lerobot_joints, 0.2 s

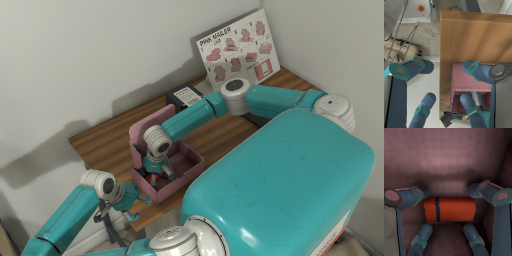R joints 76 13 -82 76 65 -76 38, 464 23 820, 18 0 -98, 72 69 14, 63, tips 0 -38 123, 39 0 123, 0 39 124, -38 0 123. L joints 51 63 -59 122 86 -63 -73, 365 164 893, -2 -47 -88, 72 60 -34, 50, tips 0 32 123, 32 0 123, 0 -31 123, -32 0 123. Torso joints 454. Base. Camera -217 481 1841, 52 -49 -70, -69 -72 -1
{"right_j1.pos": 75.8, "right_j2.pos": 12.6, "right_j3.pos": -81.7, "right_j4.pos": 76.1, "right_j5.pos": 65.3, "right_j6.pos": -76.4, "right_j7.pos": 38.0, "right_grip.pos": 50, "right_thumb_x.pos": 0.0, "right_thumb_y.pos": -37.9, "right_thumb_z.pos": 122.9, "right_index_x.pos": 39.3, "right_index_y.pos": 0.0, "right_index_z.pos": 122.9, "right_middle_x.pos": 0.0, "right_middle_y.pos": 38.8, "right_middle_z.pos": 123.6, "right_ring_x.pos": -38.4, "right_ring_y.pos": 0.0, "right_ring_z.pos": 123.2, "left_j1.pos": 50.6, "left_j2.pos": 62.7, "left_j3.pos": -59.3, "left_j4.pos": 121.9, "left_j5.pos": 86.2, "left_j6.pos": -62.6, "left_j7.pos": -73.0, "left_grip.pos": 39, "left_thumb_x.pos": 0.0, "left_thumb_y.pos": 31.8, "left_thumb_z.pos": 123.3, "left_index_x.pos": 31.5, "left_index_y.pos": 0.0, "left_index_z.pos": 123.3, "left_middle_x.pos": 0.0, "left_middle_y.pos": -31.4, "left_middle_z.pos": 123.1, "left_ring_x.pos": -31.8, "left_ring_y.pos": 0.0, "left_ring_z.pos": 123.3, "t1.pos": 454.1, "forward.pos": 0.0, "left.pos": 0.0, "turn_left.pos": 0.0}

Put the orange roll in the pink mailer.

{"right_j1.pos": 75.7, "right_j2.pos": 12.6, "right_j3.pos": -81.9, "right_j4.pos": 76.3, "right_j5.pos": 65.1, "right_j6.pos": -76.3, "right_j7.pos": 38.2, "right_grip.pos": 57, "right_thumb_x.pos": 0.0, "right_thumb_y.pos": -47.2, "right_thumb_z.pos": 123.8, "right_index_x.pos": 46.3, "right_index_y.pos": 0.0, "right_index_z.pos": 123.9, "right_middle_x.pos": 0.0, "right_middle_y.pos": 39.7, "right_middle_z.pos": 123.2, "right_ring_x.pos": -41.0, "right_ring_y.pos": 0.0, "right_ring_z.pos": 123.2, "left_j1.pos": 50.7, "left_j2.pos": 62.7, "left_j3.pos": -59.3, "left_j4.pos": 121.8, "left_j5.pos": 86.3, "left_j6.pos": -62.7, "left_j7.pos": -73.1, "left_grip.pos": 40, "left_thumb_x.pos": 0.0, "left_thumb_y.pos": 31.8, "left_thumb_z.pos": 123.3, "left_index_x.pos": 31.6, "left_index_y.pos": 0.0, "left_index_z.pos": 123.3, "left_middle_x.pos": 0.0, "left_middle_y.pos": -31.5, "left_middle_z.pos": 123.1, "left_ring_x.pos": -32.1, "left_ring_y.pos": 0.0, "left_ring_z.pos": 123.5, "t1.pos": 453.9, "forward.pos": 0.0, "left.pos": 0.0, "turn_left.pos": 0.0}
